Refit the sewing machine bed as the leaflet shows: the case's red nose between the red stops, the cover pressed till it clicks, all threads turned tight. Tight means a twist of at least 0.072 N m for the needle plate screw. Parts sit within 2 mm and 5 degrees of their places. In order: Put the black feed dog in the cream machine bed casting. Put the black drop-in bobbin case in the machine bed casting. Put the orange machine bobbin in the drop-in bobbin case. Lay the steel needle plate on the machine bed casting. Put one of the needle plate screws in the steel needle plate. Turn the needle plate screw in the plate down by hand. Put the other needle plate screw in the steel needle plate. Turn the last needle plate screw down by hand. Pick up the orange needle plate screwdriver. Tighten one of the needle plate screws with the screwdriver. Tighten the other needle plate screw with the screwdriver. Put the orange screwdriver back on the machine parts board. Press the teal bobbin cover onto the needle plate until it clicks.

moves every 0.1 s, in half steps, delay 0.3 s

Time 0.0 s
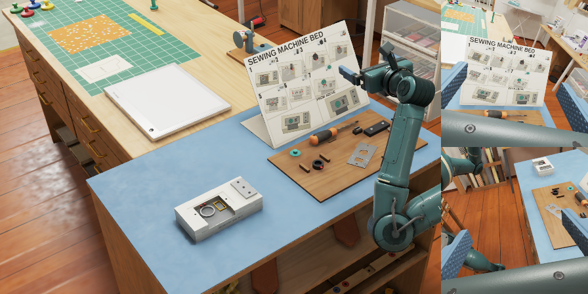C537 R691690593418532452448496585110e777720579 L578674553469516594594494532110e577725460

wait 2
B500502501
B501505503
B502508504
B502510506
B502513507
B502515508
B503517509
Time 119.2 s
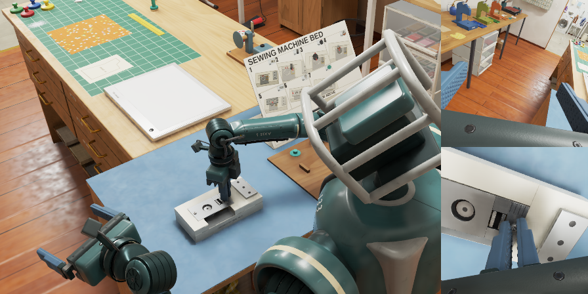C537 R486762532501600500551500586008e560714545 L423674421424516563563494578110e472725342

R500498500500624500500
R500498500500626500500
R500498500501624502500
R500498500501624502500
R500498500500616500500
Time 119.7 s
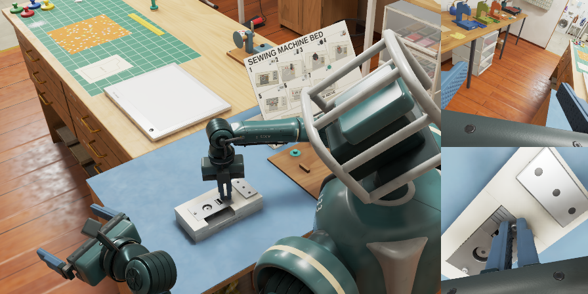C537 R486762532501600500600499492008e560718543 L423674421424516563563494578110e472725342

R500498500500574500500
R500498500500530500500
hold
hold
hold
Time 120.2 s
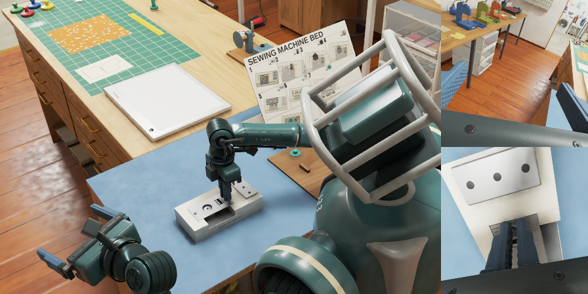C537 R486762532501600500548500412008e559722541 L423674421424516563563494578110e472725342

hold
hold
R500496500
hold
hold
R500496500500500500510
R500496500500500500508
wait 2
R500502500500472500500
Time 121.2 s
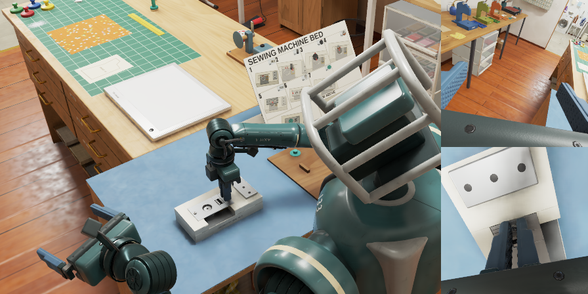C537 R486762532501600500546500411011e559722541 L423674421424516563563494578110e472725342

R502500499500424500500
R500500500500390500500
R500500500500378500500
R500500500499376498500
R500500500499374498500
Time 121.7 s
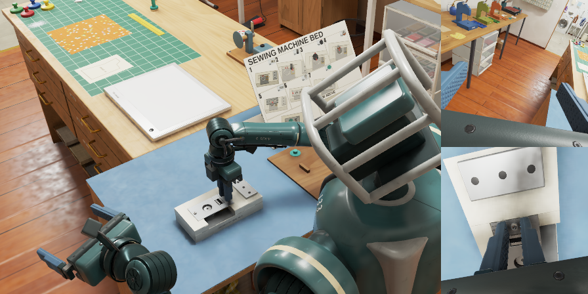C537 R486762532501600500566500425016e559720542 L423674421424516563563494578110e472725342

R500500500500376500500
R500500500498376501500
R500500500498376501500
R500500500500376500500
R500500500500376500500
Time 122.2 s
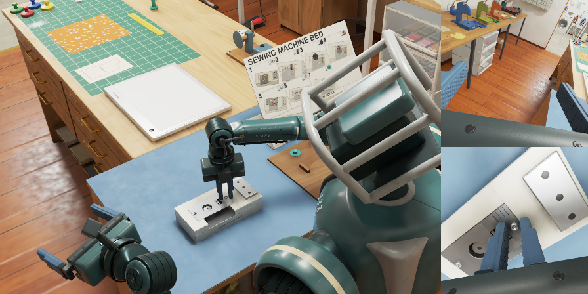C537 R486762532501600500597499526016e560715544 L423674421424516563563494578110e472725342

R500500500499376498500
R500500500499376498500
R500498500500376500500
R502500499498376501500e503496503
R500500500498376501500
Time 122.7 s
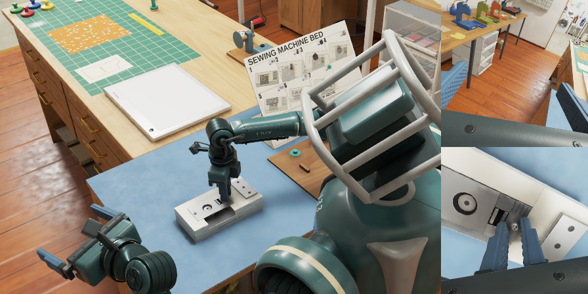C537 R486762532501600500519500598016e560712545 L423674421424516563563494578110e472725342

R500500500499374498500
R500500500500376500500
R500502500499376498500
R500502500499376498500
R498500501500376500500
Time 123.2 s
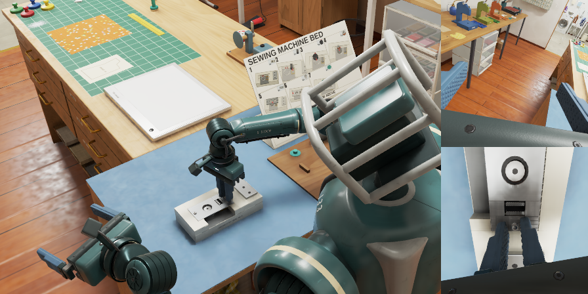C537 R486762532501600500420500560016e560709546 L423674421424516563563494578110e472725342

R499500498498374501500
R500500500499402498484
R500500500499450498500
R500500500
hold
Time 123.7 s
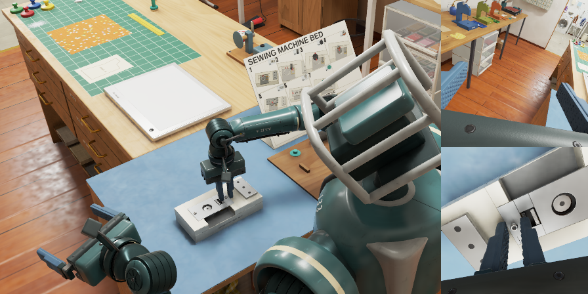C537 R486762532501600500411501454016e560707546 L423674421424516563563494578110e472725342

hold
hold
R500500500500526500500
R500500500501574502500
R500500500501610502500
R500500500500622500500
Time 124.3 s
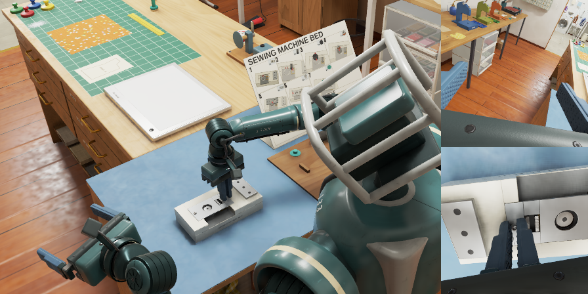C537 R486762532501600500424501435008e560706546 L423674421424516563563494578110e472725342

R500500500500624500500
R500500500500626500500
R500500500503626500500
R500502500503624500500
R500502500500624500500e502518496
